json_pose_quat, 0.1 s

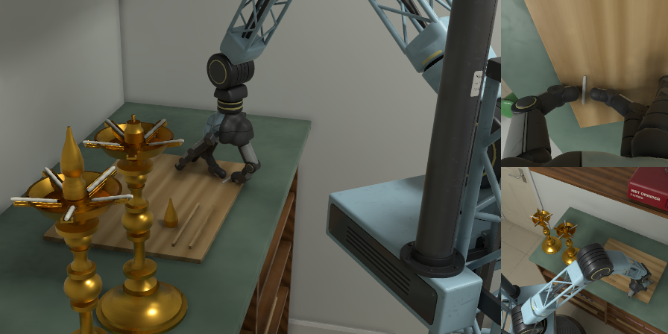R 686 189 16, 0 0 -100, 82 57 0, 16, tips 0 -20 158, 30 125 157, 0 19 160, -30 125 157. Base. Camera -689 796 756, 81 -39 -43, -42 -91 3
{"arm": {"position": [0.686, 0.189, 0.016], "rotation": [0.002, 0.466, 0.885, 0.001], "gripper": 0.016, "thumb": [0.000, -0.020, 0.158], "index": [0.030, 0.125, 0.157], "middle": [0.000, 0.019, 0.160], "ring": [-0.030, 0.125, 0.157]}, "base": [0.000, 0.000, 0.000]}

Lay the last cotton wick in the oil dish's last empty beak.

{"arm": {"gripper": 0.006, "thumb": [0.000, -0.016, 0.158], "index": [0.030, 0.124, 0.157], "middle": [0.000, 0.014, 0.160], "ring": [-0.030, 0.124, 0.157]}, "base": [0.000, 0.000, 0.001]}
